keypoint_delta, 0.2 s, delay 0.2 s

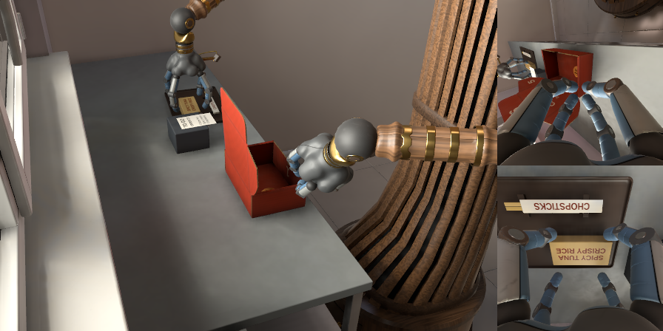R -212 822 1645, 0 100 0, -49 0 -87, 119, tips 0 -70 179, 69 0 179, 0 69 179, -69 0 179. L 141 712 1013, -22 74 63, 84 47 -26, 18, tips 0 19 179, 19 0 179, 0 -19 179, -19 0 179. Base. Camera 1675, 0 56 83, 100 0 0

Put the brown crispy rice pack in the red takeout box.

R501526499501500505496500497t500499500i500500500m500500500r500500500 L500500500504502499497498501t500500500i500500500m500500500r500500500 B500500500
